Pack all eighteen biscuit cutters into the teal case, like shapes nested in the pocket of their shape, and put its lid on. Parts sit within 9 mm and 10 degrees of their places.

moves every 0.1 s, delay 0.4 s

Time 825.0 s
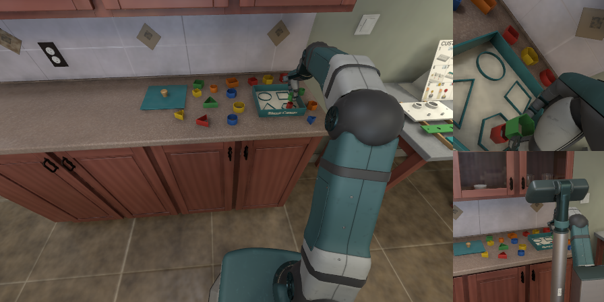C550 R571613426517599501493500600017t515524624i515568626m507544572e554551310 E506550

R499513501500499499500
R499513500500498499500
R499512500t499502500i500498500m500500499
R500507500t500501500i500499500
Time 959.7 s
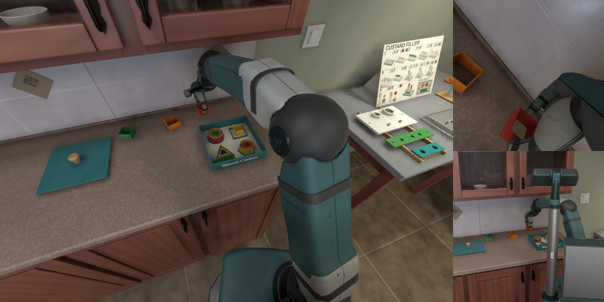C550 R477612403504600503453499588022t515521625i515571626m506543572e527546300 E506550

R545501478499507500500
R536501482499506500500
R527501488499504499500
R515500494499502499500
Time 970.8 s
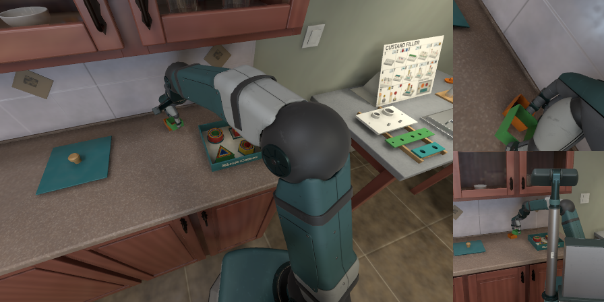C550 R454612384503600504438499578027t515516624i515573625m506543572e523544291 E506550

R557500503500511500500
R557501503499510499500
R555500503499510499500
R551500503500510499500
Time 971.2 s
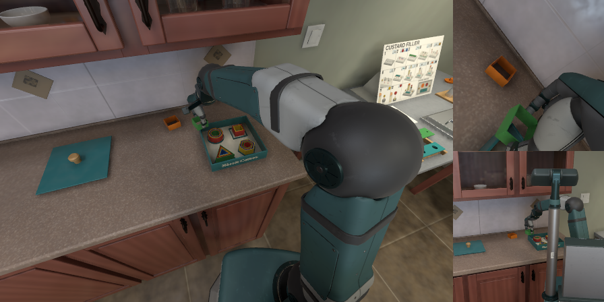C550 R478612384504600503449499586027t515516624i515573625m506543572e533539284 E506550

R542500502500508500500
R531500502500506499500
R517499502
hold
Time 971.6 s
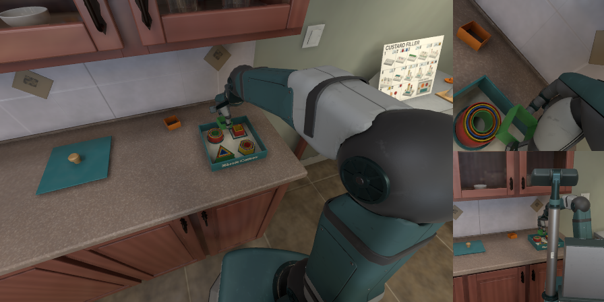C550 R500613384504600502463500593027t515516624i515573625m506543572e539536278 E506550

R503500501
hold
hold
hold
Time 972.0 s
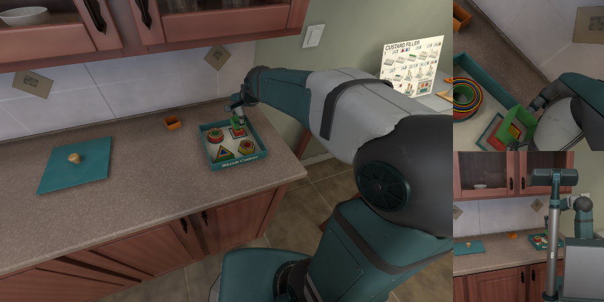C550 R511612385504600502469500595027t515516624i515573625m506543572e542536275 E506550

R501503502499502501500
R502507504499504502500
R501510504
R500510502500501501500
R500509500
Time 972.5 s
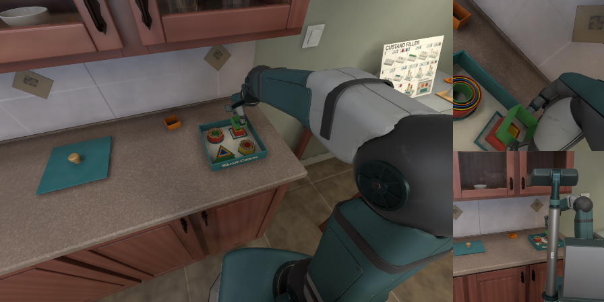C550 R511613385505600502469500595027t515516624i515573625m506543572e542536275 E506550

R500510499
R500511499500499500500
R499512499501498499500
R499512499
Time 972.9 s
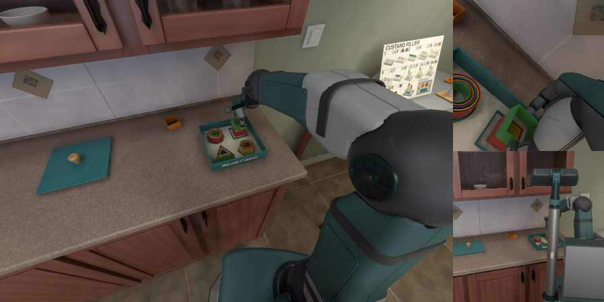C550 R511616386503600501473500596027t515516624i515573625m506543572e541536277 E506550

R500511500t500502500i500499500m500500499
R500507500t500501500m500500499
Rt500499500i500501500m500500501
Rt500497500i500503500m500500501
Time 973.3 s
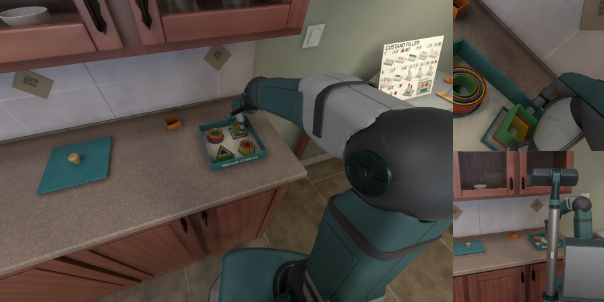C550 R511621386503600501472500596027t515516624i515573625m506543572e541536278 E506550

Rt500497500i500503500
Rt500498500i500503500
Rt500501500i500503500m500500501
Rt500501500m500500502
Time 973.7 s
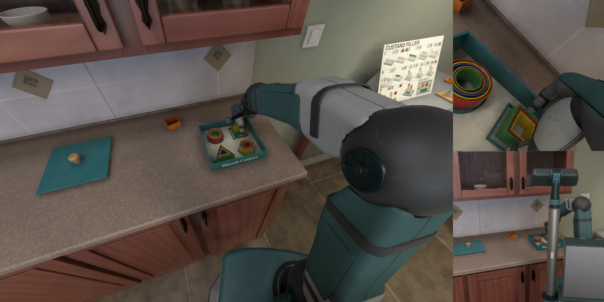C550 R511624386503600502471499596028t515516624i515574625m506543571e541537280 E506550

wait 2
R500489500
R499479500
R494476501500499500500
R486479503500497500500t500494500i500506500
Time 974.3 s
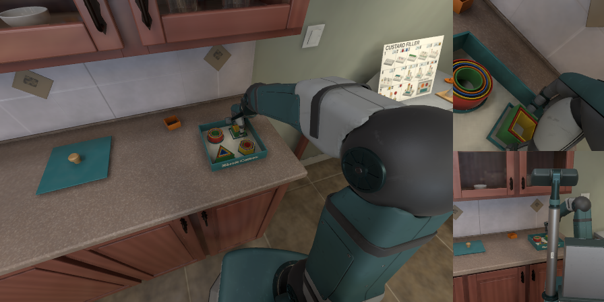C550 R511624386503600501471500596032t515514624i515579625m506543574e541537280 E506550

R473488506499495500500
R462496507499494501500
R454500508500493501500
R449501508500492501500
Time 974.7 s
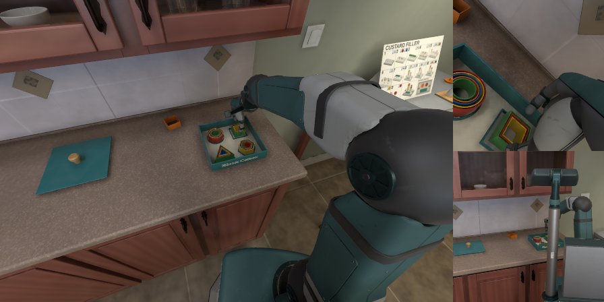C550 R510617386503600502471499596032t515514624i515579625m506543574e541536278 E506550

R446501508500493502500
R446501509500493502500
R447500508500493501500
R447500508500494501500
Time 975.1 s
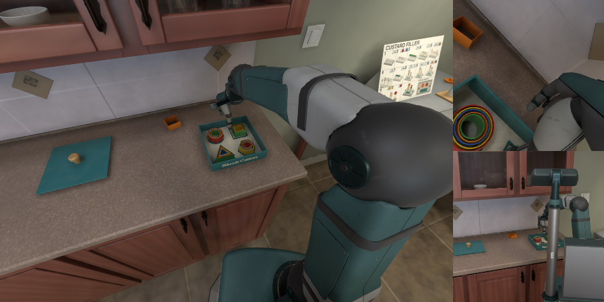C550 R496614389503600501463500593040t515509624i515585625m506543574e538538283 E506550

R446501508500495502500
R447501508500495502500
R452501507500495501500
R459501506500496501500
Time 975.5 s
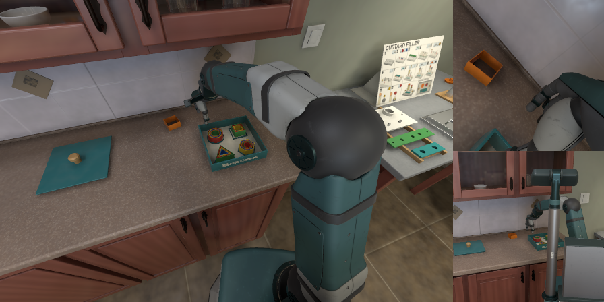C550 R474614393502600500453500588040t515508624i515585625m506543574e529542292 E506550

R471504504
R483508502500499501500
R492506501
R497502500
